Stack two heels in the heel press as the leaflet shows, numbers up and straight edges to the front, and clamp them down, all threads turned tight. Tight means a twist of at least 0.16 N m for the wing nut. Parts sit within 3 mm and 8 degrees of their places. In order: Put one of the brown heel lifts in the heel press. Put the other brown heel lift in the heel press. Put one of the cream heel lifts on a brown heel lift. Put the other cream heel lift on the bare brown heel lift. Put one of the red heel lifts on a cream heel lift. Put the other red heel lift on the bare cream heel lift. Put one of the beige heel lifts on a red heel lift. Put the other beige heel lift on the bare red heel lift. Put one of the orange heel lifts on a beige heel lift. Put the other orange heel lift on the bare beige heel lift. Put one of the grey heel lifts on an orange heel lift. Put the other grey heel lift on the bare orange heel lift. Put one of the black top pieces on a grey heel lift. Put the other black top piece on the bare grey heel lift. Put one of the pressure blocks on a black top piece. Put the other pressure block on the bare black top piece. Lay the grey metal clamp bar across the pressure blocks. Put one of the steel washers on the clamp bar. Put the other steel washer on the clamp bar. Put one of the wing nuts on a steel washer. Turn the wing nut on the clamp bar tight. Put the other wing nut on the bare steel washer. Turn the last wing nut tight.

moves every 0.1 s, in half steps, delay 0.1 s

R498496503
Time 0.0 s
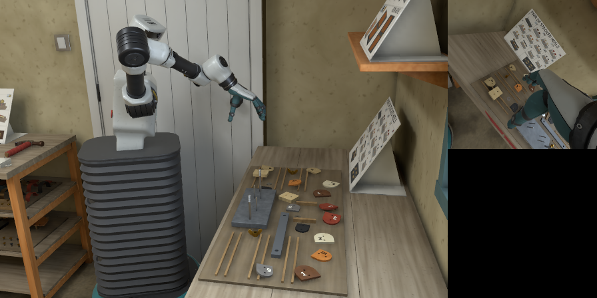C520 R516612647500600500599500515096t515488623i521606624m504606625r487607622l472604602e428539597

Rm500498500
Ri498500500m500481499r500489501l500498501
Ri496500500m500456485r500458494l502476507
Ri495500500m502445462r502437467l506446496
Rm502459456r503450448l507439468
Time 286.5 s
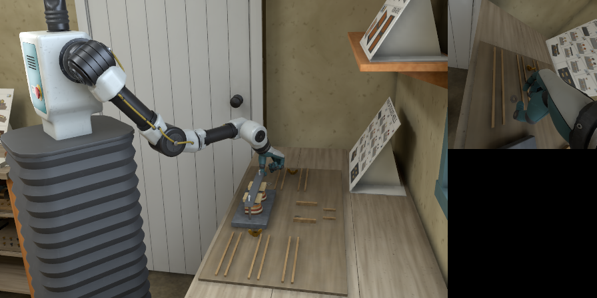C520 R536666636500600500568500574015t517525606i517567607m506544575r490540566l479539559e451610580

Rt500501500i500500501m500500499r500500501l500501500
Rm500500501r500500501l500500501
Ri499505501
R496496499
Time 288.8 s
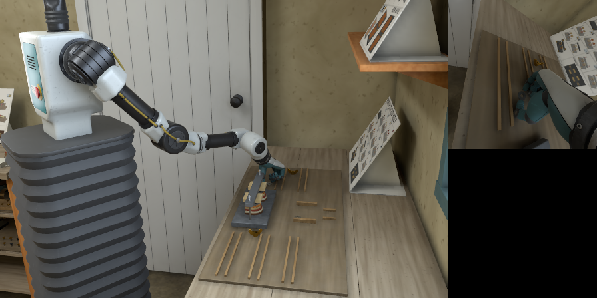C520 R536676636500600500568500573013t517527606i517567608m506543574r490540566l479539560e453608581

Ri501495500
Ri500495500
Rt500499500i499500500
Rt500499499i500498499m500500499r500500499l500500499
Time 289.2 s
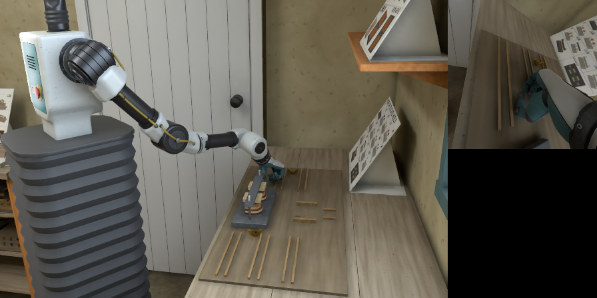C520 R536676636500600500568500573007t517531607i518562608m506543574r490540566l479539560e453608581

Rt500502498i501496498m500500497r500500497l500500497
Rt500504498i501494498l501500497
Ri501495498m500500497r500500497
Rm500500497r500500497l501501497
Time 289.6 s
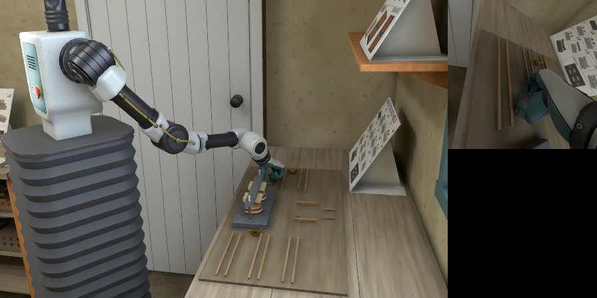C520 R536676636500600500568500573007t518531606i518562608m506544572r490540564l479539557e453608581

Rm500500497
Rm500500497r500500497l500500498
Rm500500497r500500497l500500498
hold
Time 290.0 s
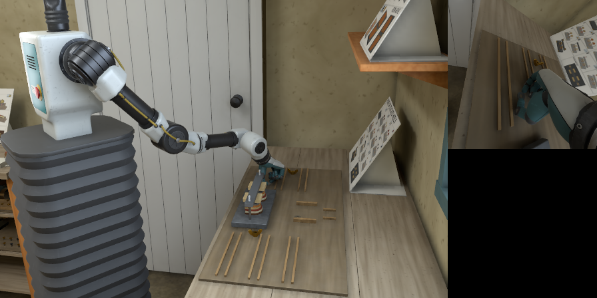C520 R536676636500600500568500573007t518531606i518562608m507544568r490540561l479540555e453608581

Rm500500497r500501497l500501498
hold
hold
R497494500m500501498r499501499l500501499
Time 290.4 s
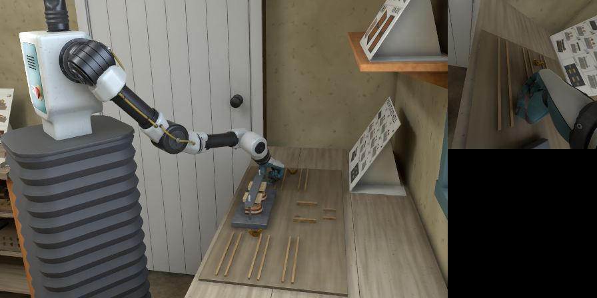C520 R536676636500600500568500573007t518531606i518562608m507544564r490541557l479541552e453608581

R497490500
R497486500
R497480500r500502499
R497470500
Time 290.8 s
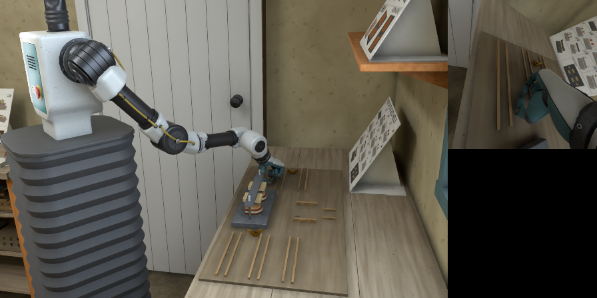C520 R536674636500600500568500573007t518531607i518562608m507545563r490542556l478542551e452608581

R497456498
R496438495500502500500
R494422488500506500500
R489408478500512500500
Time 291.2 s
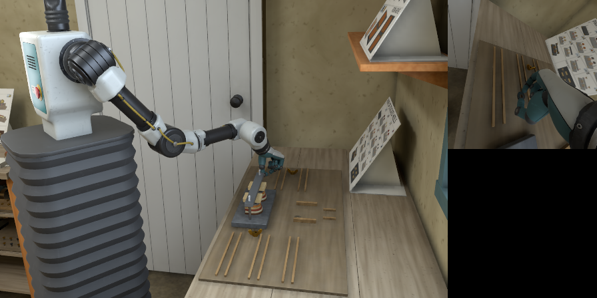C520 R536665635500600500569499573007t518531607i518562608m507545563r490543556l478542551e451610580

R483404461499520502500
R480420449499526502500
R475444441500532500500
R474470433500536500500
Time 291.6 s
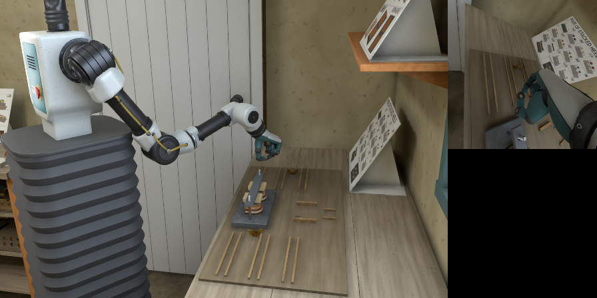C520 R532646624500600500581499558007t518531607i518562608m507545563r490543556l478542551e444616574

R472490429499540502500
R473504430499538502500
R477508442498532499500
R485514462498520499500
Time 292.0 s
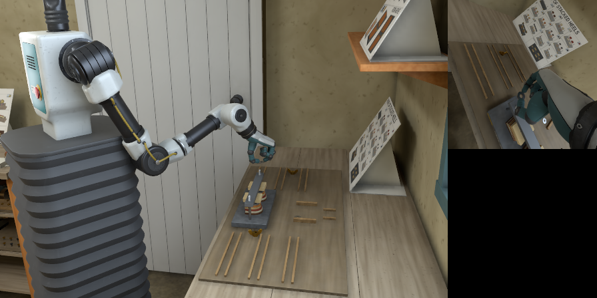C520 R528646611500600500593500537007t518531607i518562608m507545563r490543556l478542551e438620568

R491516481500510500500
R496510492499504502500
hold
hold
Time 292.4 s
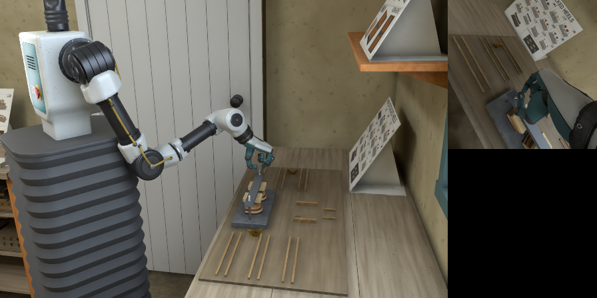C520 R526649607500600500595500530007t518531607i518562608m507545563r490543556l478542551e435622565

hold
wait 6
R497498500
R499500502501502498500
R499502502
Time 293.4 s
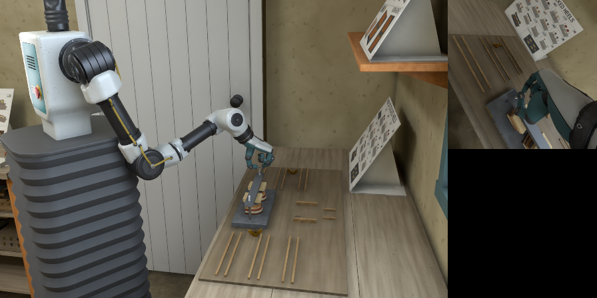C520 R526649608500600500595500530007t518531607i518562608m507545563r490543556l478542551e435622565

hold
R497502500
R497504500
R497504500
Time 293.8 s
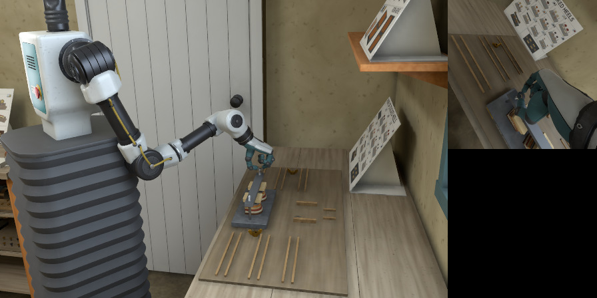C520 R526650608500600500596500530007t518531607i518562608m507545563r490543556l478542551e435622565

R499502502
hold
R497498500
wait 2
R497502500
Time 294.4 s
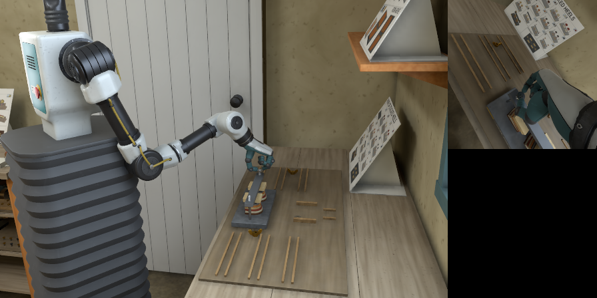C520 R526651608500600500596500530007t518531607i518562608m507545563r490543556l478542551e434622564

R497508500
R497510500
R499508502
R499506502
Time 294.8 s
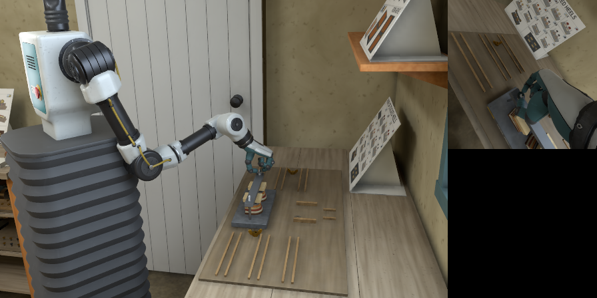C520 R526653608500600500596500530007t518531607i518562608m507545563r490543556l478542551e434623564

R497504500
hold
hold
hold
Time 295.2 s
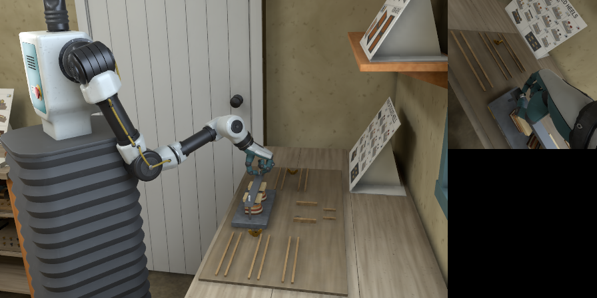C520 R526655608500600500596500530007t518531607i518562608m507545563r490543556l478542551e434623564

Rt500502499i500497499
Rt500501500i500499500
Rt500498500i500502500
Rt500495501i500505500
Rm500500501
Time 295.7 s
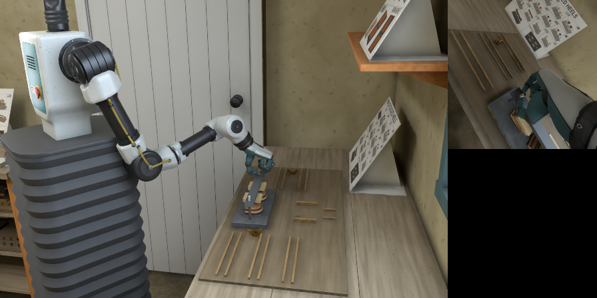C520 R526655608500600500596500530009t517530607i518563608m507545563r490543556l478542551e434623564

Rt500498500m500499505r500499502l500499504
Rt500500499m500500506r500498506l500499503
Rm500500506r500499504l501498506
R499494502m500500506r500497504l501499504
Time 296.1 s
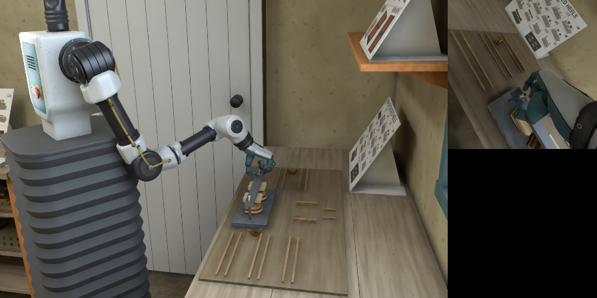C520 R526655608500600500596500530014t517527607i518567608m507544568r490541560l478540554e434623564

R499492502m500499505r500498504l500500503
R497488500l500500502
R497484500
R500478497m500500501r500501502
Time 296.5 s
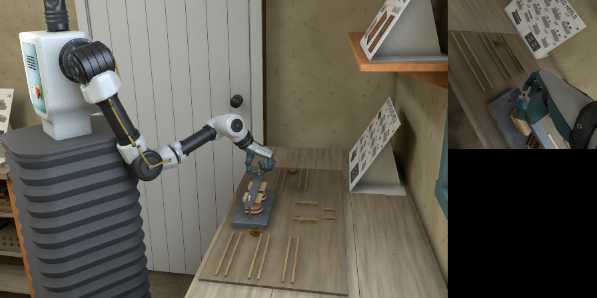C520 R526653608500600500596500530013t517527607i518567608m507543574r490539564l478540558e434623564

R503472492500504500500l501500501
R513476478500512500500
R527486458500522500500
R541494434500532500500
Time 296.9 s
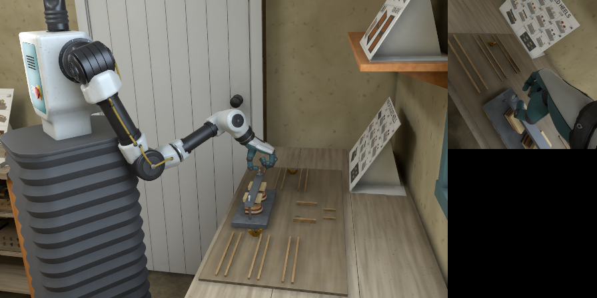C520 R528649604500600501597500524013t518527607i518567608m507543574r490540566l479539560e436622563

R552496415500540500500
R560500403497544500500
R563506400497546500500
R558520406498546499500
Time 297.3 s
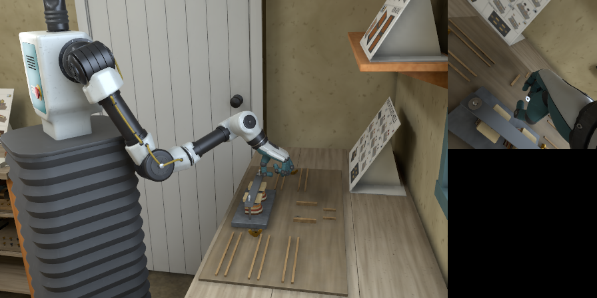C520 R540650586500600500600500495013t517527607i518567608m507543574r490540566l479540560e444620554

R551536416498542499500
R539548434500532500500
R525552457500522500500
R514548476498512499500
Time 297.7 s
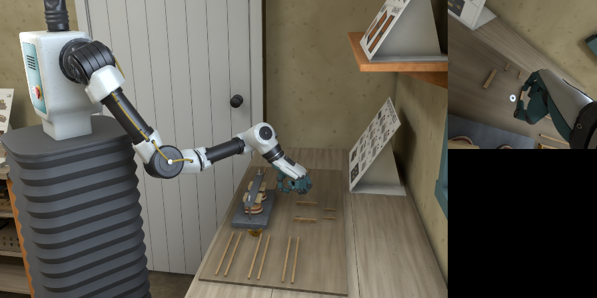C520 R551659569499600500595501468013t517527607i518567608m507543574r490540566l479540560e452616548

R505538489500506497500
R501524496
hold
R497498500
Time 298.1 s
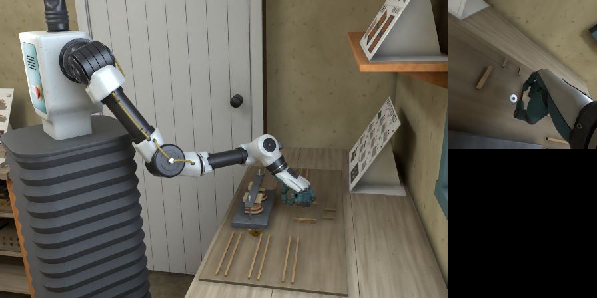C520 R552666567500600500593500464013t517527607i518567608m507543574r490540566l479540560e453616549

hold
hold
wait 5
R498518499
R498540499
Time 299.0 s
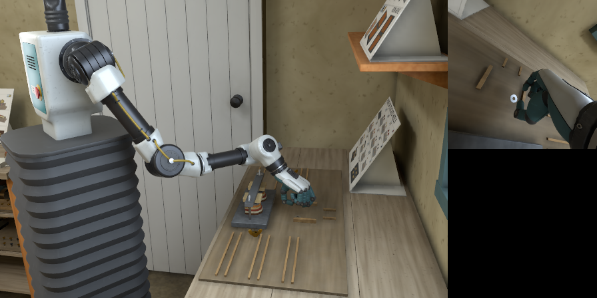C520 R553667567500600500593500464013t517527607i518567608m507543574r490540566l479540560e453616549

R499544502
R499534502
R499520502
R497508500
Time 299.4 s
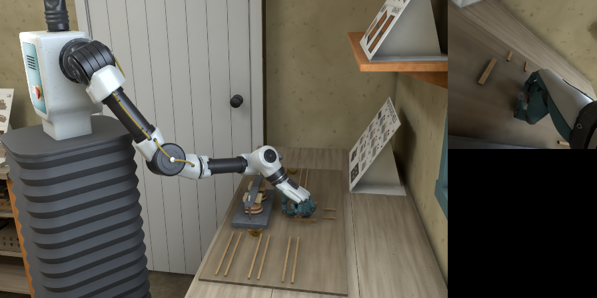C520 R553676567500600500593500464013t517527607i518567608m507543574r490540566l479540560e453615551

hold
Ri499501500
hold
hold
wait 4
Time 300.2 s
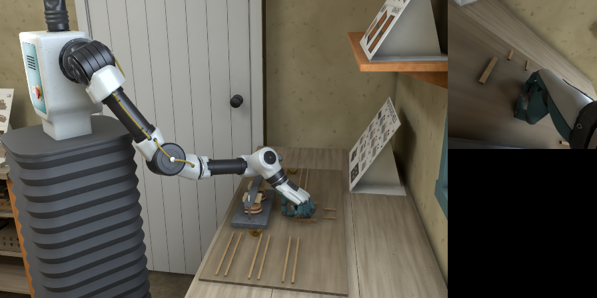C520 R553676567500600500593500464013t517527607i517567608m507543574r490540566l479540560e453615551

hold
Rt500505500i501495500
hold
Ri501495500
Rt500502500i500495500
Rt500497500i500499500
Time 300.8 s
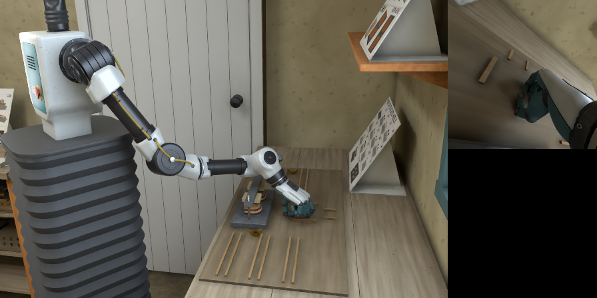C520 R553677567500600500593500464007t517531607i518563608m507543574r490540566l479540560e453615551

Rt500500498i500498498m500500498r500500499l500500499
Rt500502498i500497498m500500497r500500497l500500497
Rt501505498i501495498m500500497
Rm500500497r500500497l501500497
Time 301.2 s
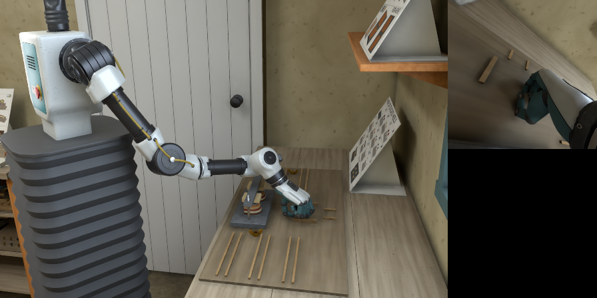C520 R553677567500600500593500464007t517530606i518561607m507543573r490540565l479540558e453615551

Rt500503499i501495499m500500497r500500497
Rt500501499i500497499m500500497l500500498
Rm500500497r500501498l500500498
Rm500501498l500501499
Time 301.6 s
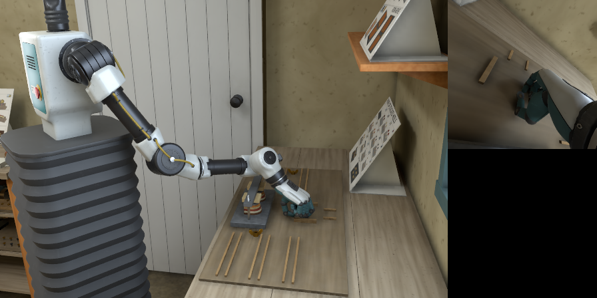C520 R553676567500600500593500464007t518531607i518561608m507543569r490540561l479540555e453615551

hold
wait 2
R498494499m500500501
R497490500
R497484500
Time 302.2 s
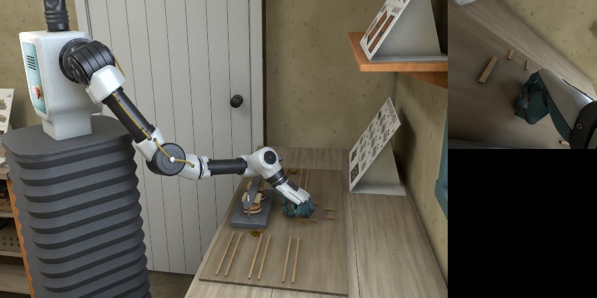C520 R553676567500600500593500464007t518531606i518561608m507544567r490541560l479541554e453615551

R497480500
R498468499
R497452500500498500500
R491432499500496500500
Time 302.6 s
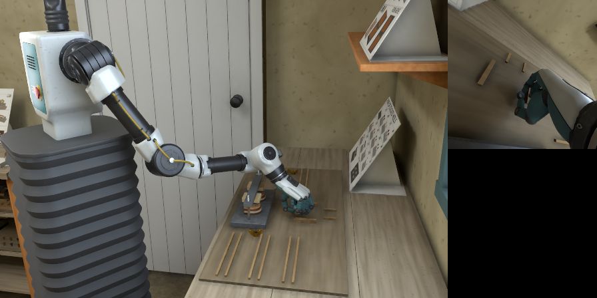C520 R553670567500600500593500464007t518531606i518561608m507544568r490541560l479541554e453616549

R479416495500490500500
R461406490500482500500
R444404485500472500500i501496498
R426422480500464500500t500502499m500500499r500501500
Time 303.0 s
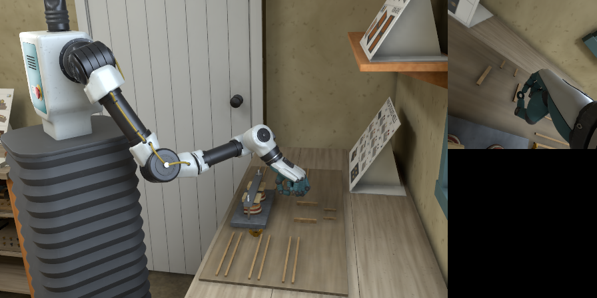C520 R547654565500600500596500473007t518531606i518561608m507544568r490541560l479541554e450617542

R414446476499458502500t500503499i501495498m500500498r499501499l500500499
R405474475499452502500r499501498l500500498
R402492473499450502500i501495497m500500497
R411504477502454501500t500504498r500501498l500501498
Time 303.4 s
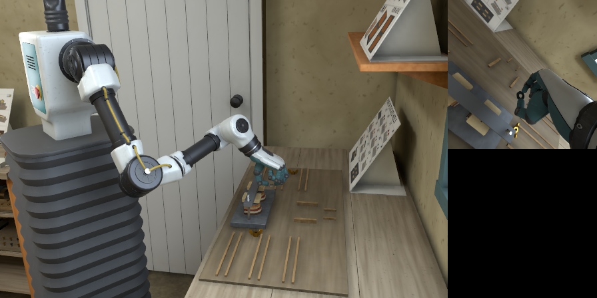C520 R527645559501600499600499509007t518531607i518561608m507544565r490542558l478541553e439611508

R425508484502462501500m500501498r500501498
R447514492500474503500
R471518497500484503500
R488512499
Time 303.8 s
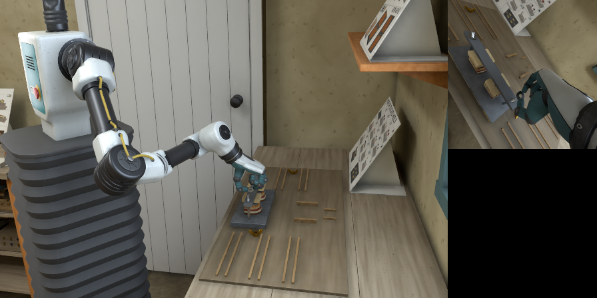C520 R515647556500600499596500528007t518531607i518561607m507545563r490543557l478542551e436599492

hold
R500500503
hold
hold
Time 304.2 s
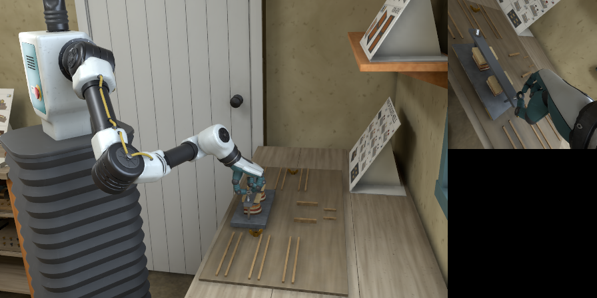C520 R515649556500600500595500530007t518531607i518561607m507545563r490543556l478542551e435598490

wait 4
R500500503
R503502502
R503502502
R500502503
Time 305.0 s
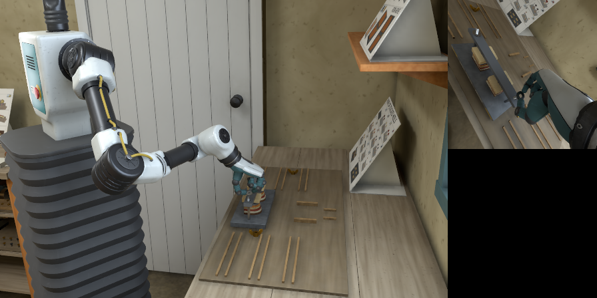C520 R515649556500600500595500530007t518531607i518561607m507545563r490543556l478542551e435598491

R500502503
R500504503
R499504502
R498504503
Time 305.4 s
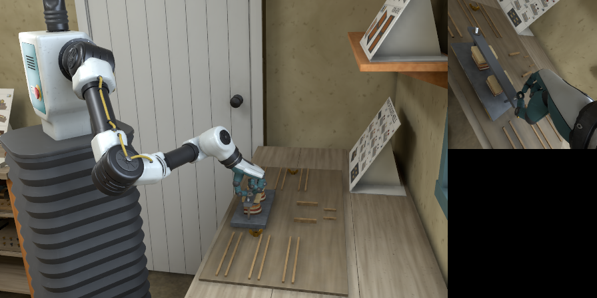C520 R515650556500600500595500530007t518531607i518561607m507545563r490543556l478542551e434600492

hold
hold
R500502503500500500500
hold
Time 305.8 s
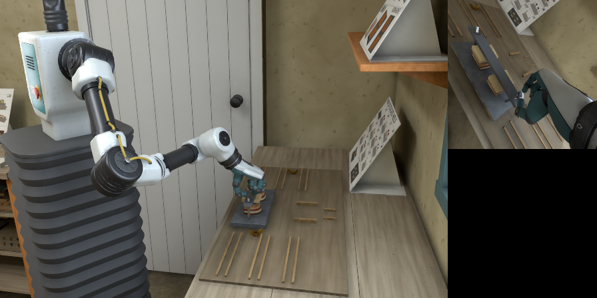C520 R515651556500600500595500530007t517531607i518561607m507545563r490543556l478542551e434600492

R500500503t500504497i500496499m500500499r500501499
R500496503
R500494503
R503494502t500502498
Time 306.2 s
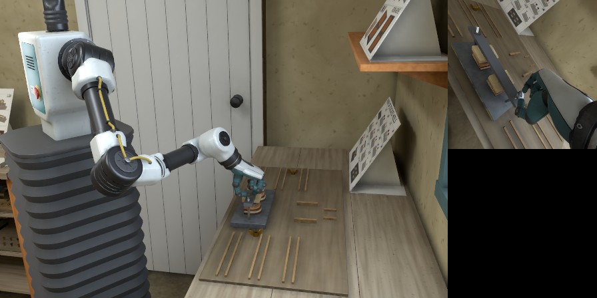C520 R515651556500600500595500530007t517532606i518562608m507545562r490543556l478542551e434600492

R502496501t500500499i501496498m500499502r500499501
R502498501m500499503r500499502l501499502
R499500502m500499504r500499503
R500502503i500497499r500499503l501499502
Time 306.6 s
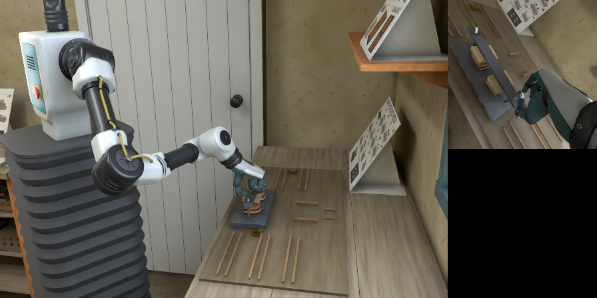C520 R515650556500600500595500530007t517531606i518561608m507544565r490542557l478541552e434599491

R500504503
hold
hold
hold
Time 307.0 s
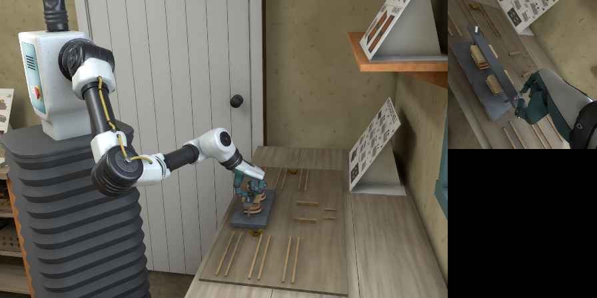C520 R515651556500600500595500530007t517531606i518561608m507544567r490541560l479540554e434600492

R499504502
R498510503
R498512503i501496498m500500501
R500510503i501497498
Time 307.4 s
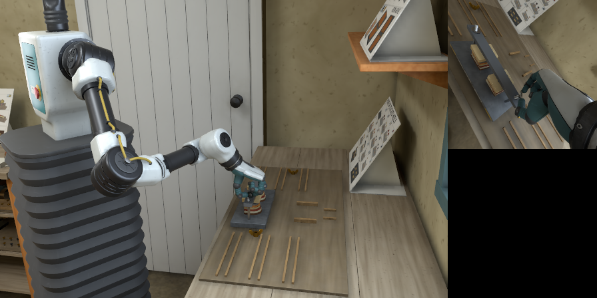C520 R515653556500600500595500530005t517531605i518560608m507544567r490541560l479540554e433602493

R500506503t500502500i500499500
R500504503t500504501i500497501m500500507r500499506l500499506
R500502503
Rt500504501i500496501r500499505
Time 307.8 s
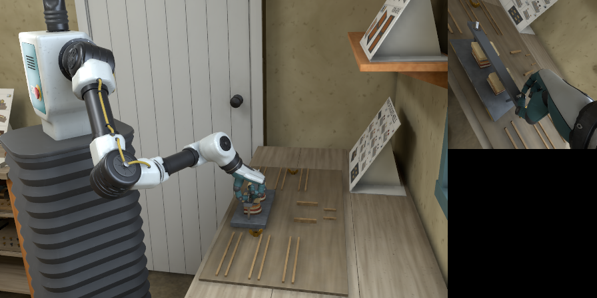C520 R515654556500600500595500530002t517533606i519557607m507544569r490541561l479540555e432603494

Rt500498500i500496500
Rt501499500i500499500
Rt501502499i500499499m500500499r500500499l500500499
Rt501505498i501497498m500500497r500500497l501500497
